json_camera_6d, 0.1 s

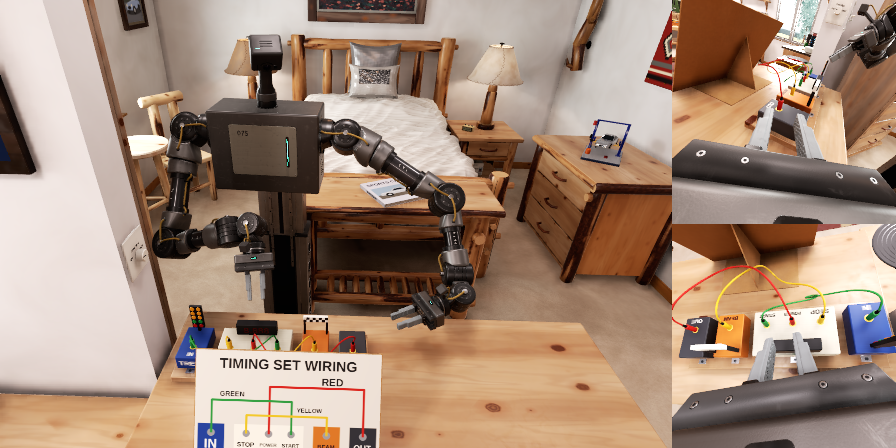R -231 208 1180, 9 98 -20, -99 7 -14, 26. L 179 279 1179, -94 28 -21, -33 -48 81, 30. Base. Camera 1796, 2 -86 -51
{"right": {"position": [-0.231, 0.208, 1.180], "rotation": [0.119, -0.209, -0.971, -0.989, 0.066, -0.135], "gripper": 0.026}, "left": {"position": [0.179, 0.279, 1.179], "rotation": [-0.127, -0.828, -0.546, -0.329, -0.484, 0.811], "gripper": 0.030}, "base": [0.000, 0.000, 0.000]}

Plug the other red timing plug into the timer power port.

{"right": {"position": [-0.229, 0.178, 1.181], "rotation": [0.174, -0.218, -0.960, -0.976, 0.093, -0.198], "gripper": 0.026}, "left": {"position": [0.179, 0.280, 1.179], "rotation": [-0.127, -0.828, -0.547, -0.329, -0.485, 0.810], "gripper": 0.030}, "base": [0.000, 0.000, 0.000]}
